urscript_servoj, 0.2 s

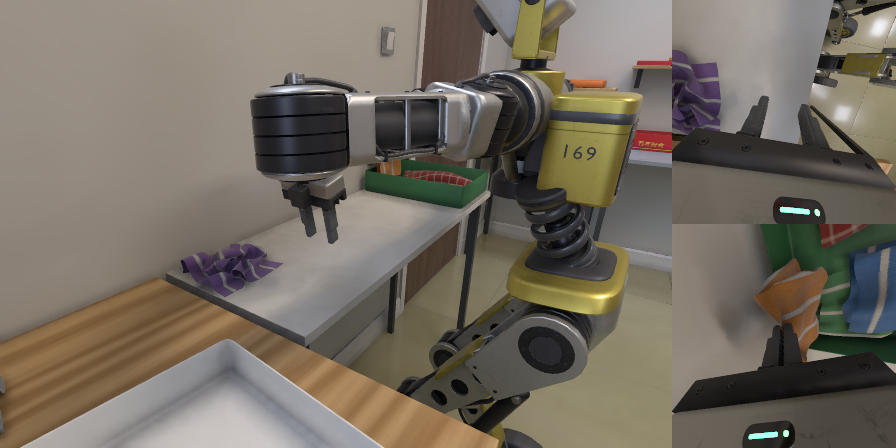R joints 86 64 -89 68 -92 56 92, 592 -478 146, 52 2 -86, -86 -3 -52, 3. L joints 101 81 -107 133 -84 74 -40, 305 250 123, -1 -24 -97, -100 1 1, 42. Torso joints 335. Base. Camera -150 805 413, 57 -74 -35, -79 -61 1
servoj([1.5053, 1.1229, -1.5560, 1.1896, -1.5980, 0.9756, 1.6091]) # right
rq_move(248) # right
servoj([1.7673, 1.4141, -1.8737, 2.3235, -1.4610, 1.2862, -0.7000]) # left
rq_move(157) # left
set_torso([0.335])
set_base([0.000, 0.000, 0.0000])

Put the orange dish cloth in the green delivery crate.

servoj([1.4865, 1.1083, -1.5532, 1.1694, -1.5992, 0.9413, 1.6031]) # right
rq_move(255) # right
servoj([1.7677, 1.4146, -1.8735, 2.3249, -1.4613, 1.2866, -0.6990]) # left
set_base([0.000, 0.000, 0.0001])
